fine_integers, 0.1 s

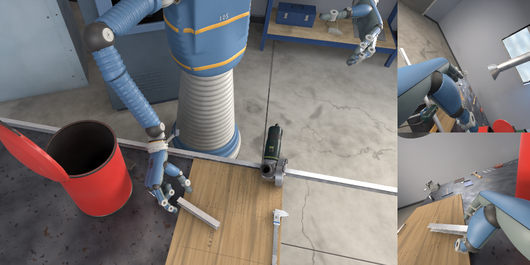R 728 -625 939, 68 30 -67, 40 -92 0, 52, tips 26 20 198, 27 126 200, 11 70 120, -19 65 107. L 724 79 1464, -9 -99 -8, -97 6 25, 154, tips 26 17 196, 37 -167 199, 7 -168 200, -22 -169 194. Camera 1233 -859 2071, -52 34 -78, 54 84 0
72791,-62488,93871,-26691,-5613,-11963,5232,2637,1980,19825,2667,12597,20000,1059,7008,11969,-1864,6484,10702,72427,7895,146388,13238,-11182,9250,15360,2643,1728,19639,3710,-16703,19850,701,-16765,19956,-2208,-16860,19364

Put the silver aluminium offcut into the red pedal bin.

72821,-62448,92805,-26730,-5589,-11932,3986,2639,2884,19825,2666,11745,19996,1041,6966,12022,-1866,6484,10691,72458,7865,146378,13234,-11190,9231,15360,2641,1727,19639,3710,-16703,19850,701,-16765,19956,-2208,-16860,19364
